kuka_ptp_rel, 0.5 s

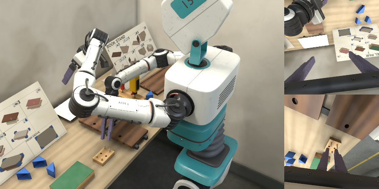R joints 75 -4 -89 73 91 -62 147, 391 213 890, -15 47 -87, -96 -28 1, 19. L joints 116 46 -88 107 83 -88 -119, 543 201 1182, 57 0 -82, 0 100 0, 128. Torso joints 386. Base. Camera -360 1035 1947, 45 -67 -59, -83 -56 0

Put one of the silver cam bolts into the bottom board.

R: PTP_REL {A1 0.01, A2 -0.54, A3 -0.07, A4 -0.78, A5 0.28, A6 0.24, A7 0.30}
L: PTP_REL {A1 -0.03, A2 0.05, A3 -0.01, A4 0.01, A5 -0.01, A6 0.04, A7 -0.03}
